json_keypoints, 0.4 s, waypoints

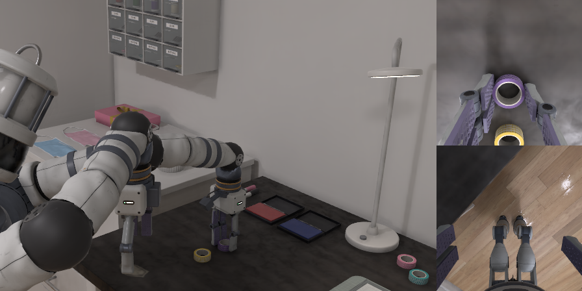R 343 22 218, 0 0 -100, 0 -100 0, 120. L 508 426 22, 0 0 -100, 70 -71 0, 38. Camera 504 -892 771, -2 94 -35, 100 3 3
{"right": {"points": [342.4, 21.6, 338.0, 342.6, 91.6, 218.0, 342.7, -48.4, 218.0]}, "left": {"points": [507.5, 426.4, 142.0, 527.8, 405.7, 22.1, 487.3, 446.7, 22.0]}}

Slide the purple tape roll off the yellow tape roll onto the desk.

{"right": {"points": [342.6, 21.5, 337.8, 342.8, 91.4, 217.8, 342.8, -48.6, 217.8]}, "left": {"points": [507.7, 426.4, 142.0, 534.4, 399.2, 22.0, 480.8, 453.2, 22.0]}}
